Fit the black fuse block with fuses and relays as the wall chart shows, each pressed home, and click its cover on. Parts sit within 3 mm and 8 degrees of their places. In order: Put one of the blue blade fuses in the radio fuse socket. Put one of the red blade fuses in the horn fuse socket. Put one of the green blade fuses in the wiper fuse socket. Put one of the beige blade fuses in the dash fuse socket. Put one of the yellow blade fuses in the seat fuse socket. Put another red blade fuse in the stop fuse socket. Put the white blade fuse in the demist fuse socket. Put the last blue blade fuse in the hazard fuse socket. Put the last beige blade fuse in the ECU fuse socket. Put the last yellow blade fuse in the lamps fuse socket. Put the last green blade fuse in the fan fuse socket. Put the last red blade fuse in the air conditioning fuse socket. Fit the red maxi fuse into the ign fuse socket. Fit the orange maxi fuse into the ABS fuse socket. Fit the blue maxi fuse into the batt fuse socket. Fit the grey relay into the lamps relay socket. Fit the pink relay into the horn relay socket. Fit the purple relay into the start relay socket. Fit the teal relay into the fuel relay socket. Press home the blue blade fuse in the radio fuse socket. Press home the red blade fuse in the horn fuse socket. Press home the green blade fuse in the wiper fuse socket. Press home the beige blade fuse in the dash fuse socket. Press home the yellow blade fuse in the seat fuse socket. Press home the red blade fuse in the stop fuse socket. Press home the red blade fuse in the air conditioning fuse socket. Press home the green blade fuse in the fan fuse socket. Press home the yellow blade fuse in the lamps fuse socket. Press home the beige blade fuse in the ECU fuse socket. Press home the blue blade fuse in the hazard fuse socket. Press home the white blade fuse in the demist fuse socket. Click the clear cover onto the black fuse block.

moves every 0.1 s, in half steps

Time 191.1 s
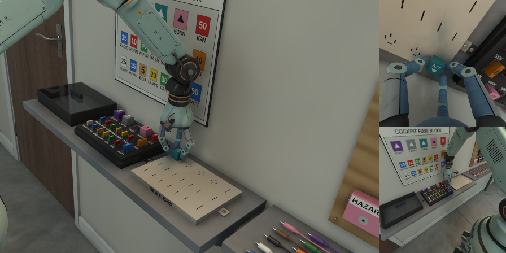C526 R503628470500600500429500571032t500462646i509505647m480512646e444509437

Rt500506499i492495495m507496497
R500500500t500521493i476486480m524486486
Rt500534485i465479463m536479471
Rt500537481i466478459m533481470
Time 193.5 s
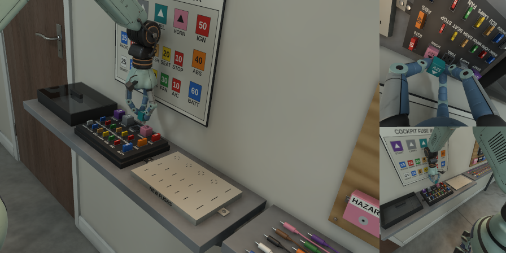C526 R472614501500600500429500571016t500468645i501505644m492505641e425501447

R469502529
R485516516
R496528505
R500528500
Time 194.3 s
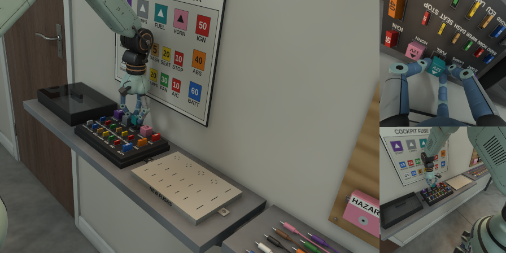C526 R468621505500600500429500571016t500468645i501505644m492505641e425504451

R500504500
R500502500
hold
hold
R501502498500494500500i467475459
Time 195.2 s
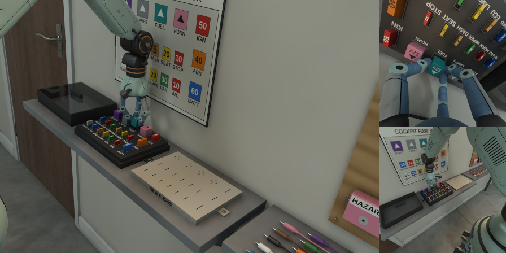C526 R468622505500600500426500567016t500468645i501505644m492505641e426505451

R500508500
R500510500
R500512500
R500512500
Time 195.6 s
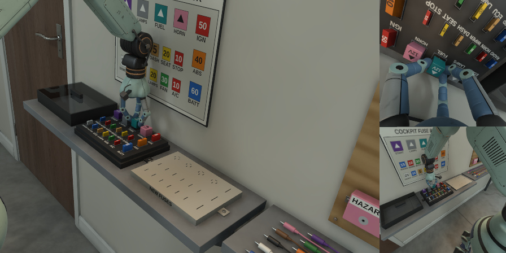C526 R468623505500600500426500567016t500468645i501505644m491505641e426505451

hold
hold
hold
R500512500
R500518500
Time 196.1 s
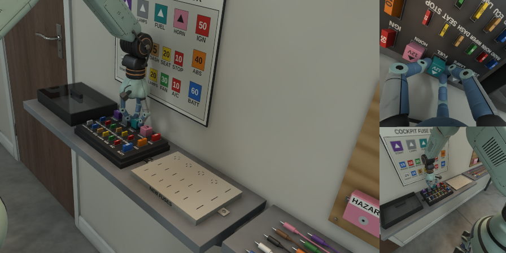C526 R468624505500600500426500567016t500468645i501505644m492505641e426505451

R501524498
R501528498i467476460
R500532500
R500534500
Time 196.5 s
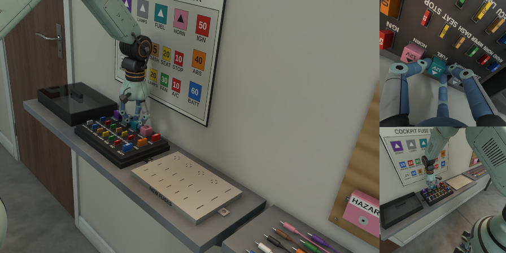C526 R468626504501600500426501567016t500468645i501505644m492505641e427506452

Ri467476461
hold
hold
R502516501t500519494i480486484m516490489
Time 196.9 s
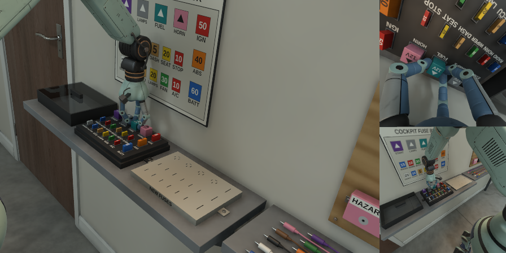C526 R468626504501600500426501567016t500468645i501505644m492506641e427506452

R502506501t500499500i499500500m501500500
R500502503i500499500m500499500
R500502503i499500500m501500500
R500498503i498499499m501499500
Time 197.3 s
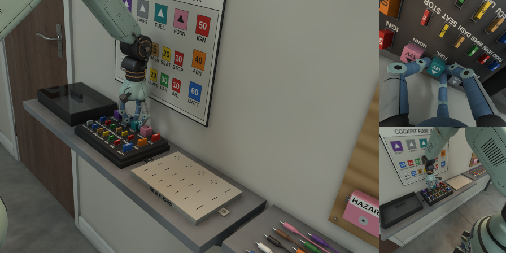C526 R468625504500600500426500567020t500465645i503506645m490506642e426506452

R500492503
R499476502t500503499
R500462500t500498501i501496501m497502504
R500468500
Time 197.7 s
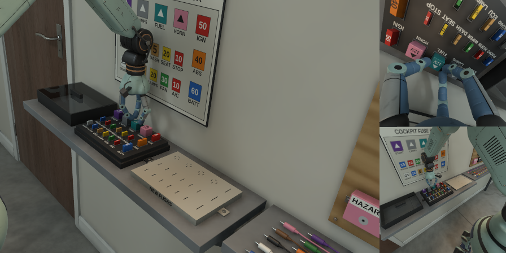C526 R468620505500600500426500567021t500464645i504504646m488507644e425504450

R497482500m498501504
R479492504t500498501m501499502
R457496506m503498500
R433498510500504500500m505497500
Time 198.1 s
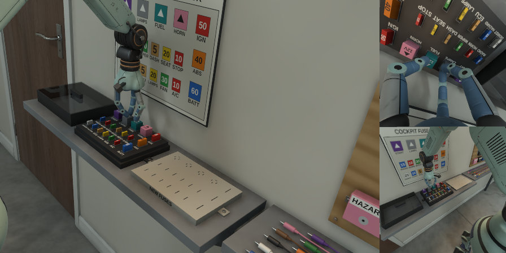C526 R461618506500600500426500568022t500462647i504503646m489507647e422502450

R419500515m505497500
R418504514500504500500m505497500
R424506511500504500500m505497499
R443510508499504502500t500502499i498499499m503498498
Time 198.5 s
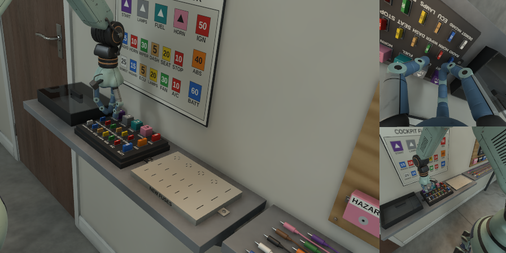C526 R444619508501600500429500570019t500462647i505502647m492504648e415498450

R459514506t500506499i493497497m507496496
R481512505t500505500i498500500m504498499
R493510502t500504500
R500508500t500504501
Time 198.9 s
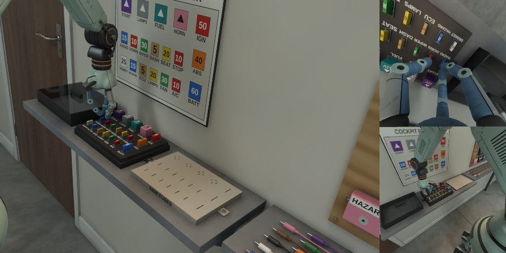C526 R441621509500600500429500571015t500467646i505501647m493504648e413498452

R501506498t500504500
Rt500505500
Rt500505500
Rt500505500
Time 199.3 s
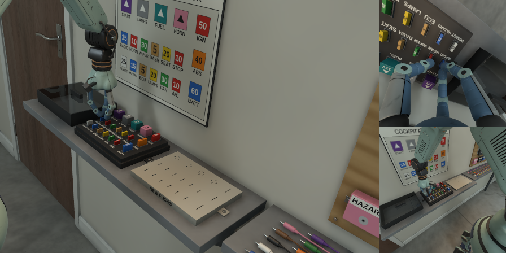C526 R441622509500600500429500571011t500473647i506501647m493504648e413499452

Rt500505500
Rt500505500
Rt500505500
Rt500505500
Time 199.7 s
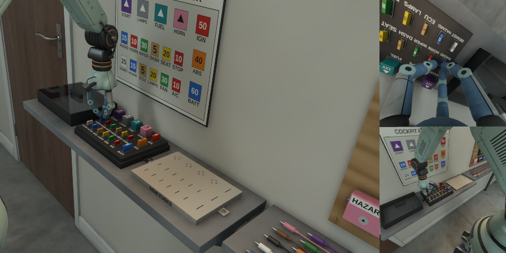C526 R441622509500600500429500571007t500479647i506501647m493504648e413499452

Rt500505500
Rt500505500
Rt500505500
R499504502t500505500
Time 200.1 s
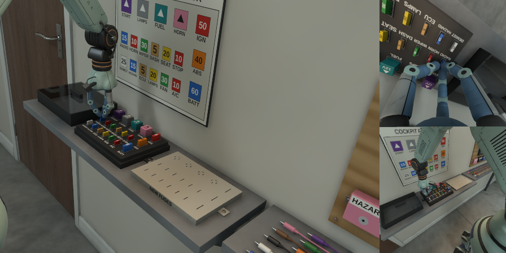C526 R441622509500600500429500571003t500485647i506501647m493504648e413499452

R499508502t500505500
R500512500t500505500i498501499
R500514500t500505500
R500520497t500506499
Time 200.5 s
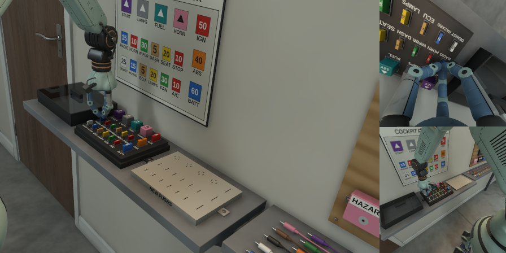C526 R441623510500600500429500571000t500489647i506501647m494503647e413499453

R500526497t500507500
R500530497t500504498i495500498m504498498
R501532498t500505497i493498497m506497497
Rt500508495i490497496m509495496
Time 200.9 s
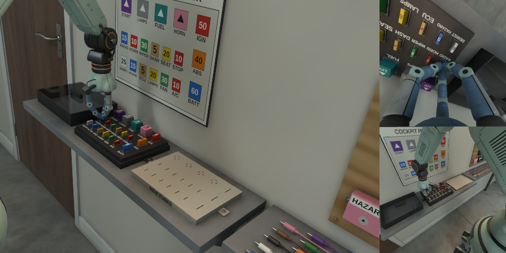C526 R441624509500600501429500570000t500490648i506500646m494502646e414500453

Rt500511494i486495493m513494493
R500528497
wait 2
R501516498
R502504497
R506492492
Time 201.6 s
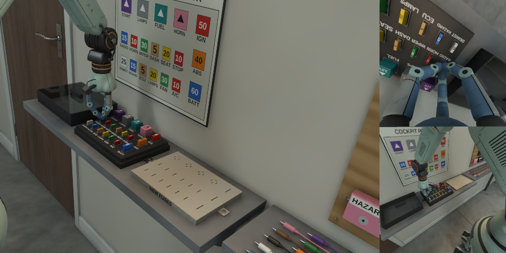C526 R441624509500600500429500571000t500491647i506501646m495502646e414500453

R513484487
R522486479m513493493
R529496470
R523504477
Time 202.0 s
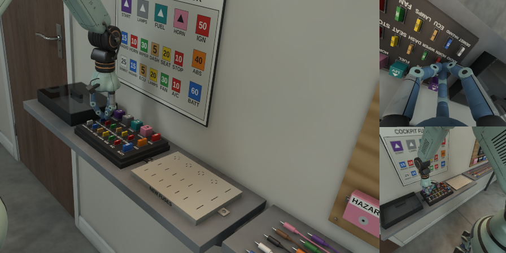C526 R445621505500600500429500570000t500491647i506501647m495502647e415498450

R509510492
R500514500t500509496i488495494m511494494
R498514499t500504498i494498497m505497497
R498518499
